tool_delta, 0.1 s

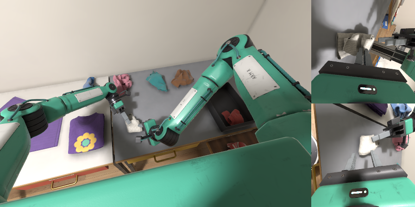R -68 639 291, -54 73 42, -32 -64 70, 46. L -153 672 356, 52 53 -67, 32 -85 -42, 5. Base. Head -12 54. Camera 1507, 0 81 59, 100 0 0

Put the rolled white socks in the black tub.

R508491510491489495500 L500500500500500500499 B500500500
